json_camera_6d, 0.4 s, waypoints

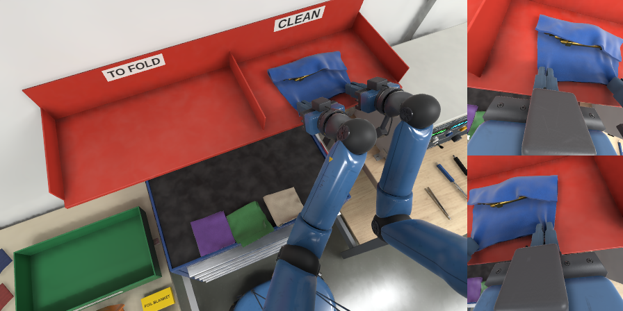R 339 -192 801, -30 -43 85, 93 -34 15, 7. L 191 -134 772, -28 -42 86, 93 -34 14, 4. Base. Camera 991, -2 -44 -90
{"right": {"position": [0.339, -0.192, 0.801], "rotation": [-0.229, -0.834, -0.501, 0.927, -0.344, 0.149], "gripper": 0.007}, "left": {"position": [0.191, -0.134, 0.772], "rotation": [-0.234, -0.840, -0.489, 0.930, -0.340, 0.140], "gripper": 0.004}, "base": [0.000, 0.000, 0.000]}

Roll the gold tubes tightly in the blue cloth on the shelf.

{"right": {"position": [0.336, -0.190, 0.805], "rotation": [-0.232, -0.843, -0.486, 0.927, -0.342, 0.151], "gripper": 0.006}, "left": {"position": [0.191, -0.134, 0.772], "rotation": [-0.234, -0.841, -0.488, 0.930, -0.340, 0.140], "gripper": 0.004}, "base": [0.000, 0.000, 0.000]}
